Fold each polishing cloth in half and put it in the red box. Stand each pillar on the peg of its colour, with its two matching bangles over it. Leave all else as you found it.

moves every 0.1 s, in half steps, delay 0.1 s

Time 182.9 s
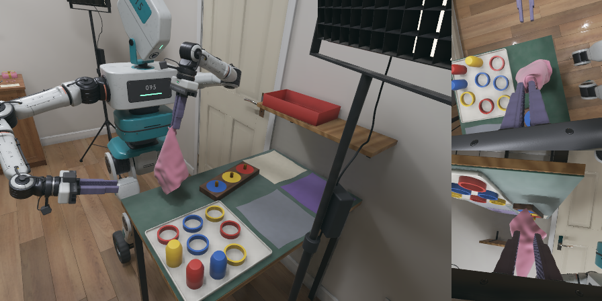C529 R414646435585527545453500588026e312594456 L461598464482596476443510581009e510565537

R508500505500504500500 L505500494508466505500
R508500505500504498500 L505500494506466505500
R508500503500504498500 L502500496505468507500
R510498503500504500500 L502500496505468507500
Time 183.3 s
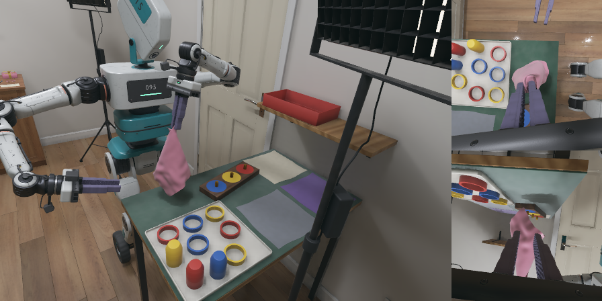C529 R416646436586527543456500590026e311594456 L462598463484596477424503564009e509563537

R510498503500504500500 L502500496505468507500
R510500503500504498500 L502500496505466507500
R510500505500504498500 L504500496507466507500
R508500505500504500500 L504500496507468507500
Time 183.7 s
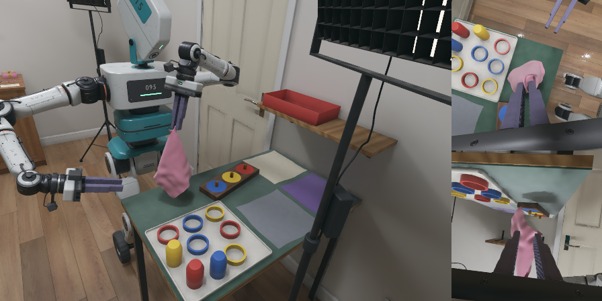C529 R418646437588526540458500591026e311594457 L462598462485596477410496543009e509563536

R508498503500504500500 L502500496505468507500e496492500
R510498503500504500500 L502500496505466507500
R510500503500504500500 L502500498505466507500
R510500503502504498500 L502498496505468507500
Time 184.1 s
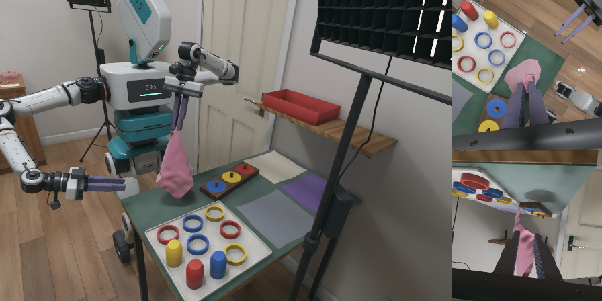C529 R420646438589526537462500592026e310594457 L463598461486597478402489515009e508561536

R510498503 L502498496503468506500
R512498503500504500500 L502500496503466506500
R512500505 L502502496503466506500
R510500505500504500500 L502500496505468507500e496488502
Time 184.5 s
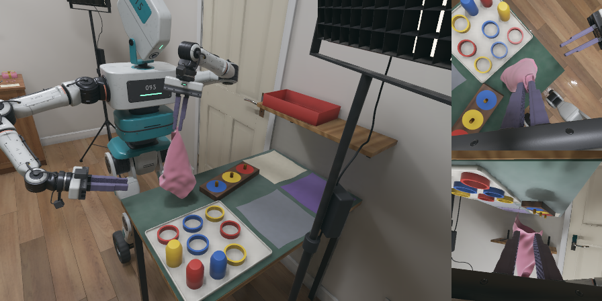C529 R422645438590525535464500593026e310594457 L464598461487597478401485493009e507561536

R510500503 L502500496506468505500
R510500503500504500500 L502500498504466504500
R510500505 L502500498503466506500
R510498503500504498500 L502498496503466506500
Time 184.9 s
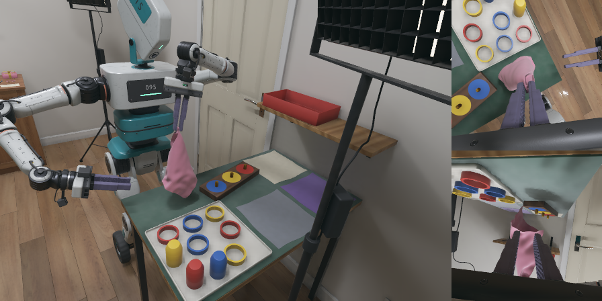C529 R424645439591525533466500594026e310594457 L464599460489597479407482467008e506559536

R512498503500504498500 L502500496503466506500
R510500503500504500500 L502500496503466506500
R510500503 L502500498503468506500
R510500503500504500500 L500500498505468507500
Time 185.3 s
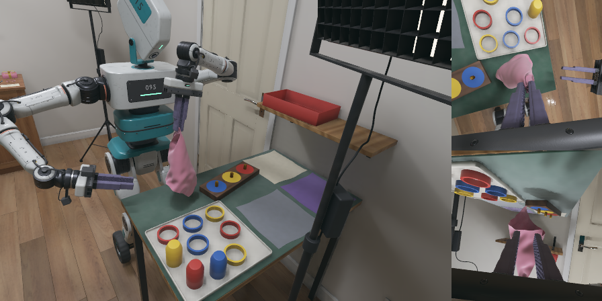C529 R427645440592524530469500595026e310594458 L465598459490597479422479441008e506558536

R512498505 L500500498505466507500
R510498503500504500500 L502500498503466506500
R510498503 L502500498504468504500
R510500503500504498500 L502500496504468504500e494490499
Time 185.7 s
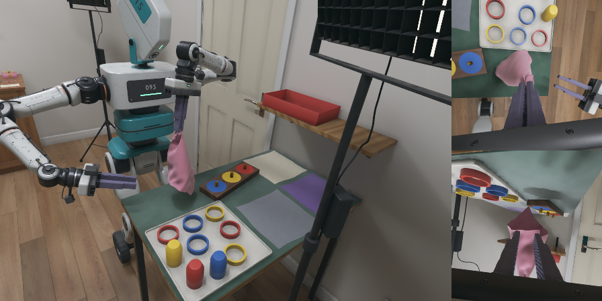C529 R429645441593524528471500596026e310594458 L465598459490597479438478425003e505558535

R512500503 L500500496503466506500
R510500503500504500500 L502500498503466506500
R510500503 L502500498503466506500
R510500503500504500500 L502500498502466504500
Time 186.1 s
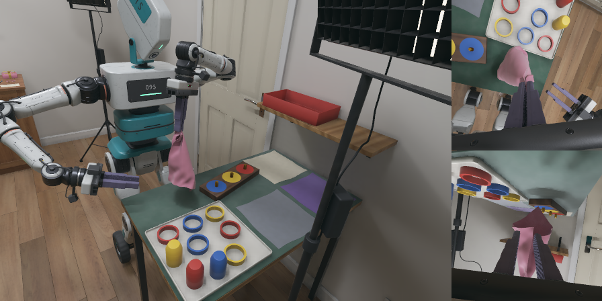C529 R431645441594524526474500596026e310595457 L465598458492598480460478411003e504556535

R510500505 L502500496502466504500
R510500505500502500500 L502500498501466506500
R512500503500504500500 L502500498501466506500
R510498503 L502500498502468504500e496488504
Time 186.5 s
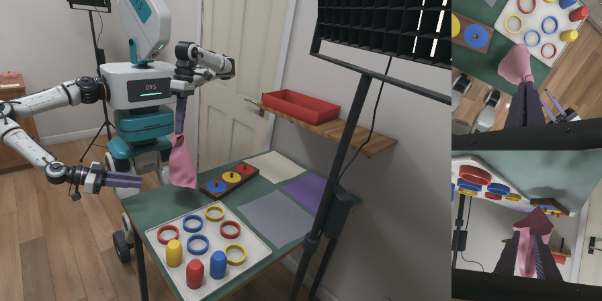C529 R433645442594524524476500597026e310595457 L466598458493598480486479403003e503555535

R506498503 L500498498502480502500
R502500500
hold
hold
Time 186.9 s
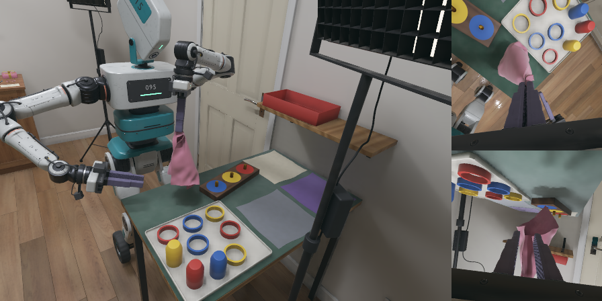C529 R435645443595524522477500597026e311595457 L466598457494598480502480402003e503554535

hold
R504500500500502498500 L502500498500486502500
R508500503500504498500 L502500498502472504500
R512498503500504500500 L502500498501466506500
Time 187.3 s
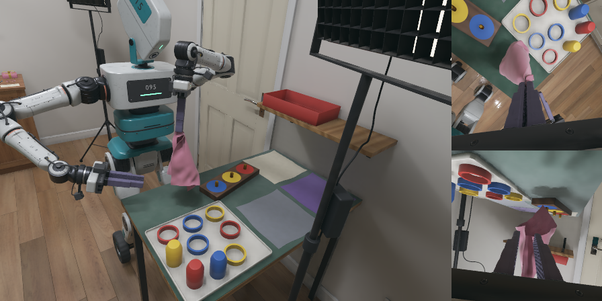C529 R435645442595523522477500597026e311596457 L466598457494598480506480402003e503554535

R512498503500504500500 L500500498501464506500
R510498505 L502500498502466504500
R510500505500502500500 L502500498502466504500
R510500503500504500500 L500500498501466506500
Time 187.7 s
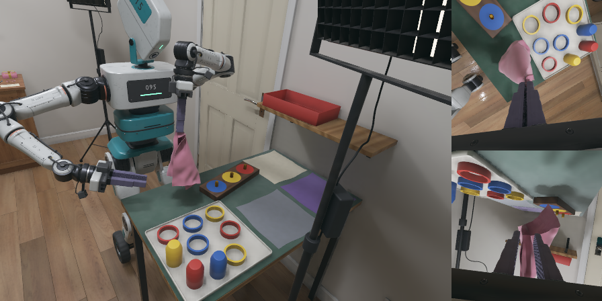C529 R437644443595523520480500598026e311596457 L466598457496598480532482407003e502553535

R510500503500504500500 L500500498501466506500
R510500503500504500500 L500500498502466504500
R510500503 L502500498502468504500
R508500503500502500500 L502500498502474504500e494490501
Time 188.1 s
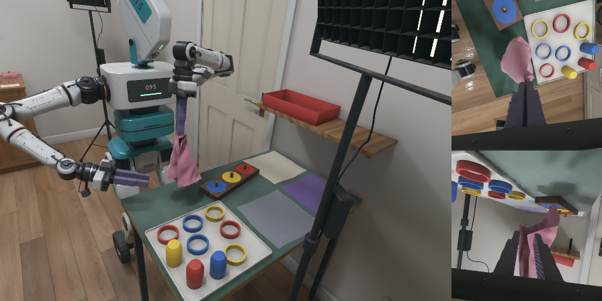C529 R440645444596523517483500599026e312597456 L466598456497598480558485420003e501552535

R506498503500502498500e504498496 L502500500502482504500
hold
L500500500500498500500
hold
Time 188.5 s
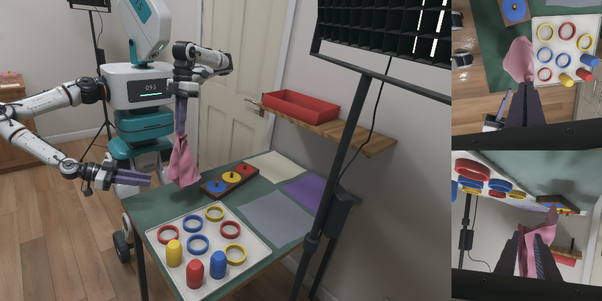C529 R441644444596522516484500599026e312596456 L467598456497598481567487427003e500551535

L500500500
hold
hold
hold
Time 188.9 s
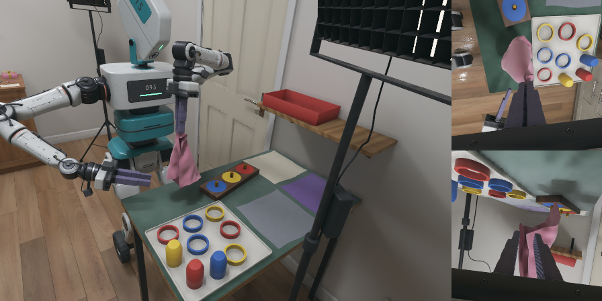C529 R441644444596522516484500599026e312596456 L467598456498598480567487427003e500551535

hold
hold
hold
hold
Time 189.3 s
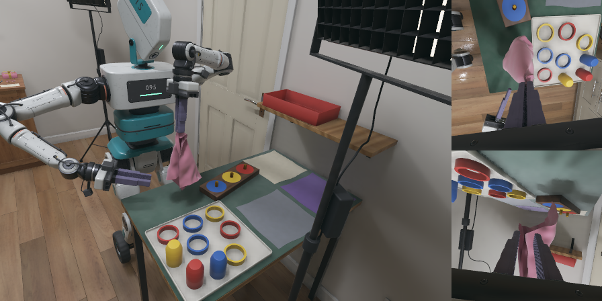C529 R441644444596522516484500599026e312596456 L467598456498598480567487427003e500551535

hold
hold
hold
hold
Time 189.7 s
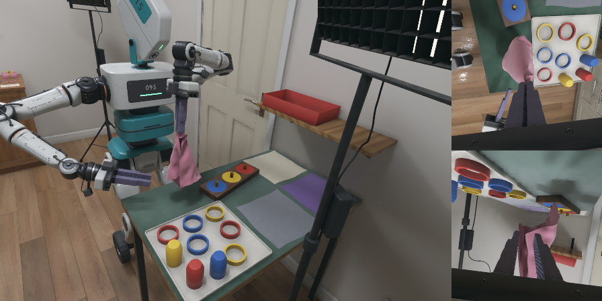C529 R441644444596522516484500599026e312596456 L467598456498598480567487427003e500551535

hold
hold
R511502493500494500496
R523504486500486500500
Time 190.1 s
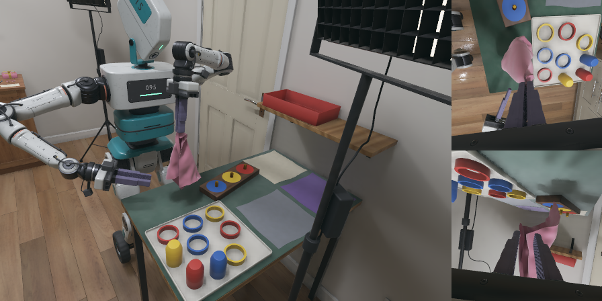C529 R441644444596522516483500599026e312596456 L467598456498598480567487427003e500551535

R534506479500478500500
R542508478500472500506
R548508482500472500500
R551506491500478500500
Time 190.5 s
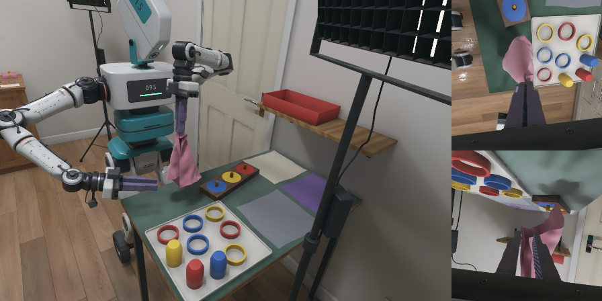C529 R449646440592521534466500594022e324599449 L467598456498598480567487427003e500551535

R554504501500482500500
R554502507500486500500
R543502508500490500500
R529502507500494500500
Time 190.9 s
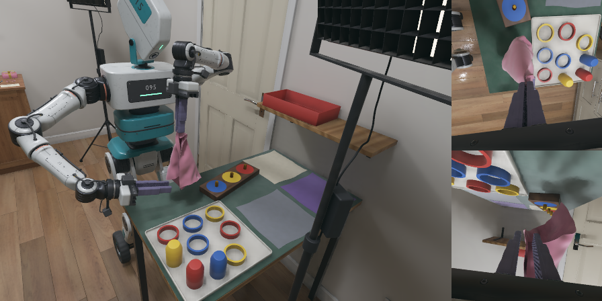C529 R461647441586521547452500588022e343602443 L467598456498598480567487427003e500551535

R516500503
hold
hold
hold
R506500505
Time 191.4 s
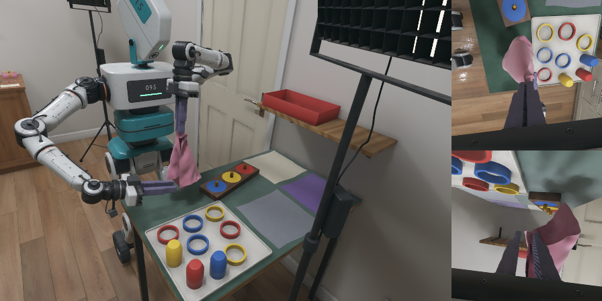C529 R464647441585521547452500587022e345603442 L467598456498598480567487427003e500551535

R513502509
R523502514500498500500
R526502519500496498500
R528502519
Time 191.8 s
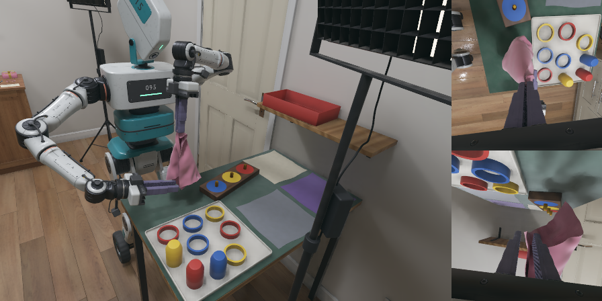C529 R466647443585521548451500587022e347603442 L467598456498598480567487427003e500551535

R528502519500498500500
R523502514500498500500
R515502509500498500500
hold
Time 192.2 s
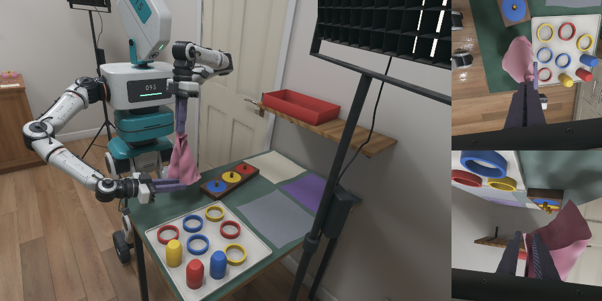C529 R472647447584520550449500586022e352604442 L467598456498598480567487427003e500551535

hold
hold
R500500500500500500491
hold
hold
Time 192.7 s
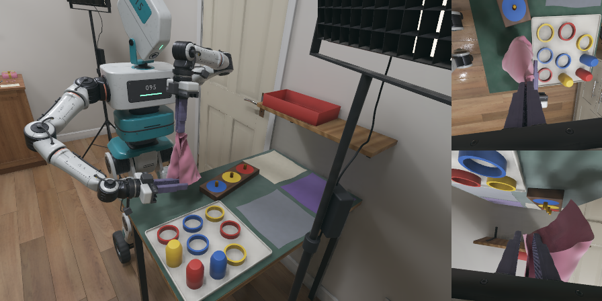C529 R473647447584521550449500586013e353605442 L467598456498598480567487427003e500551535

R500500500500500500494
hold
R500500500500500500497
hold
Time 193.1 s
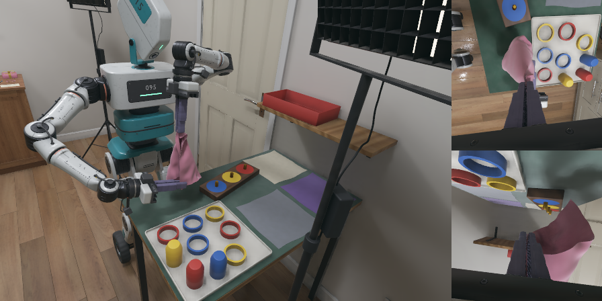C529 R473647447584521550449500586002e353605442 L467598456498598480567487427003e500551535

hold
hold
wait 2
R496498502498500502500 L500500502500506498500
R490496501498498504500 L499500506500514498500
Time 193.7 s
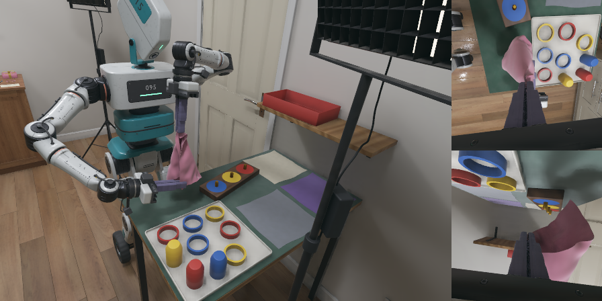C529 R473647447584521550449500586002e352604442 L467598456498598481565487425003e500551535

R482494500497498508500 L497500508498520496500
R478494502495498510500 L497500510498524496500
R476494502495498510500 L497502512498528496500
R476492502495496510500 L497502512498528496500
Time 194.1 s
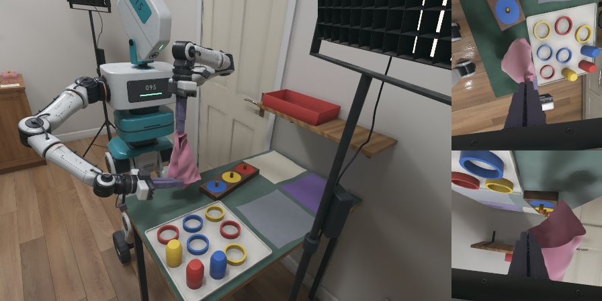C529 R469646448582527550448500585002e350601441 L466598458497598480553484417003e501552536

R478492502495496510500 L497502510498528496500
R478492502495496510500 L497500510498528496500
R476494502495496510500 L497502510499528494500
R476494502495496510500e486472501 L499502510499528494500
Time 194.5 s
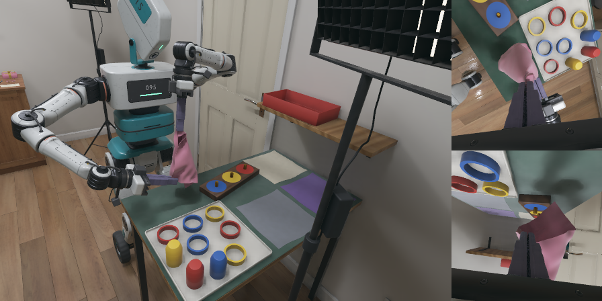C529 R464645448579535551446499584002e346595441 L466599460496598479533481408003e504553537

R476492502495496510500e486470501 L499502512498528496500
R478492502495496510500e488472501 L497502512498528496500
R478494504495496510500e488474501 L495502514500528496500
R478492502495498508500 L495502514498528496500e507500507
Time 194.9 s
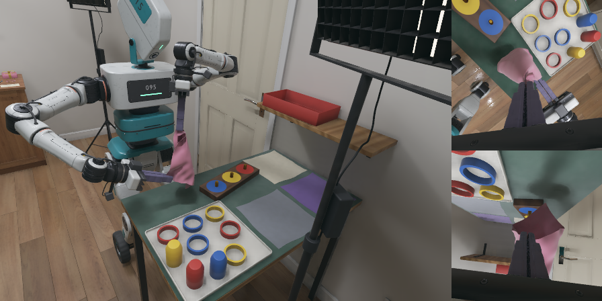C529 R459643448575542551444498583002e343589441 L465599463496598479512479403003e506554539

R478492504495498508500 L497504514499528494500
R478490504495496510500 L499504514499528494500
R475492506495496510500 L497506514498528496500
R475490506495496510500 L497506514498528496500
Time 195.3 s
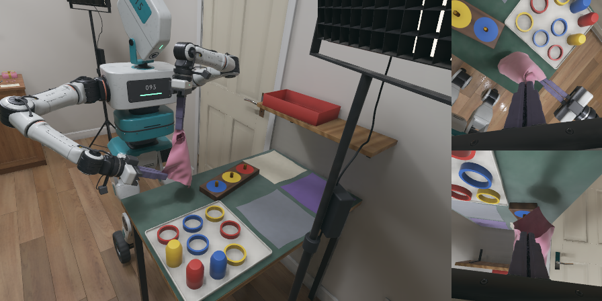C529 R453641449571549551443498582002e340584442 L464600466495598478490478403003e508554540

R473490508495496510500 L495504516498528496500
R473488506495496510500 L494504518499528494500
R473488508495498510500 L495506516497526494500
R473486508495498510500 L495508516496528496500
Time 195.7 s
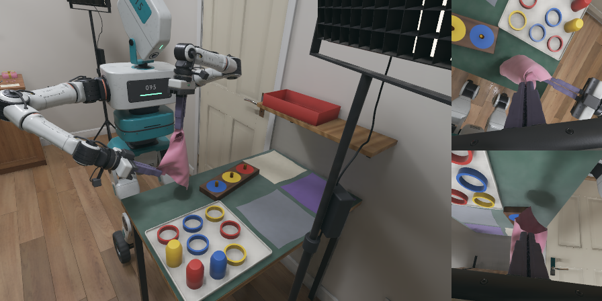C529 R448639450566556550441497581002e337579443 L463601469494597478469477408003e510556542

R473488508495498510500 L494508518498528496500
R475488510495496510500 L494508518498528496500
R473488510495496510500 L494508518497528494500e511502513
R473486510495496510500 L494508520497528494500
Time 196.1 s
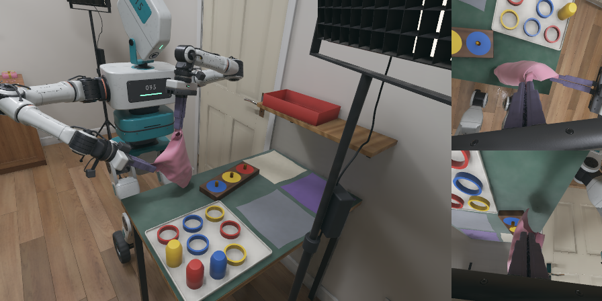C529 R442636452561562549440496580002e333575445 L462603473493597477449476417003e513558544

R473486510495496510500 L494508520496528496500
R475488508495498510500 L494508518498528496500
R475488510495498510500 L494510518499528494500
R475486510495496510500 L492510519497526494500
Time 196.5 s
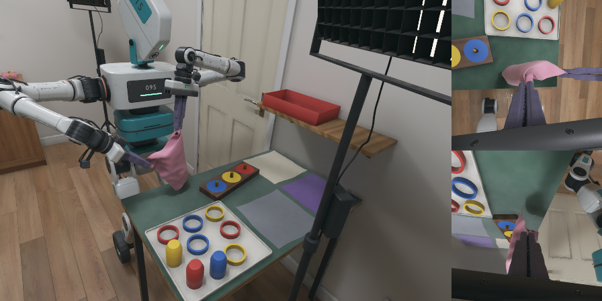C529 R435633455555569547439495579002e329571447 L461605478492597476429477433003e516560546

R475486512495496510500 L492510519496526496500
R477488512497498510500 L492510517498528496500
R475488512495498510500 L492512519499528494500
R477488514495496510500 L492512519497528494500
